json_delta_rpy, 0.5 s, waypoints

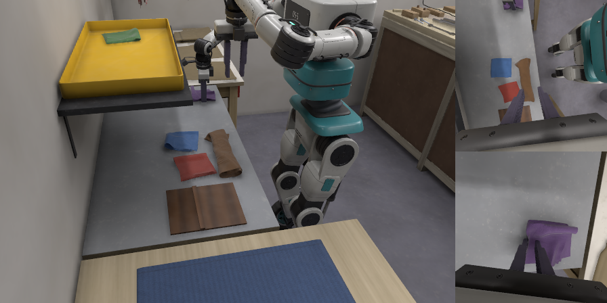R 412 -353 15, -2 -14 -99, -13 -98 14, 20. L 380 94 314, 0 -7 -100, -100 2 0, 36. Base. Camera 657 1172 756, -19 -80 -56, -97 22 1

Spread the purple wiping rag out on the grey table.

{"right": {"position": {"x": 0.1, "y": -4.4, "z": -1.0}, "rotation": {"roll": -1.1, "pitch": 0.3, "yaw": 0.0}, "grip": 0.09}, "left": {"position": {"x": 0.2, "y": -0.3, "z": 0.2}}}
